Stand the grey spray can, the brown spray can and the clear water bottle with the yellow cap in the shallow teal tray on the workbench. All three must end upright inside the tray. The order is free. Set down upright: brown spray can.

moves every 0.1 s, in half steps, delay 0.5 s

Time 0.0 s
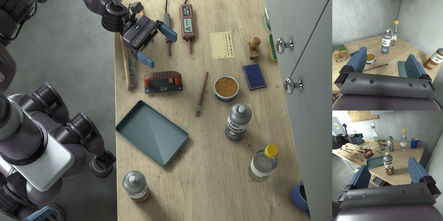C566 R429728280578507562562496422094e349786293 L485738400578507438438505422094e407744504

hold
L511502491502498504500
L528506478505496510500
L542510465511494519500
L553512457514492527500
L555512454516492529500
L553512453516492531500e611422453
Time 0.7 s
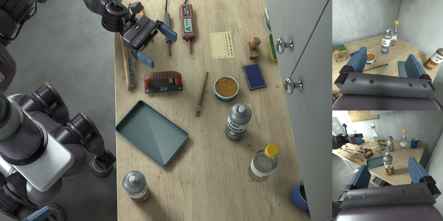C566 R429728280578507562562496422094e349786293 L486738400579508439438504421094e409743504

L551512457516490531500
L547512459516490531500
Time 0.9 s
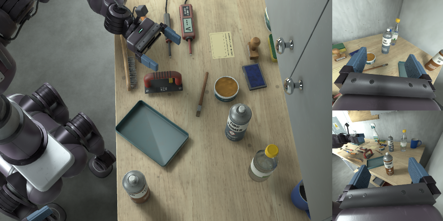C566 R429728280578507562562496422094e349786293 L490739396579516441440503420094e419739502

L545510463516490529500e572456447
L542510467514490527500e558500442
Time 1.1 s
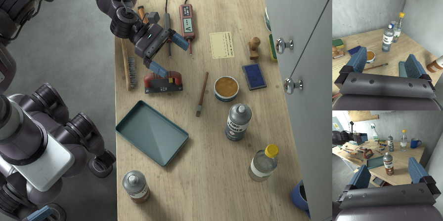C566 R429728280578507562562496422094e349786293 L497741391579528445442501418094e432730499

L540512465514492529500e552534437
L543512461516492531500e553544427
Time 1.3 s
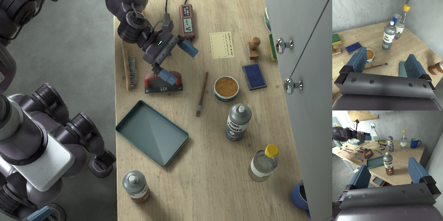C566 R429728280578507562562496422094e349786293 L502742386577540450445500416094e443722493

L545512455516492531500e555534420
L547510453516492531500e554524415
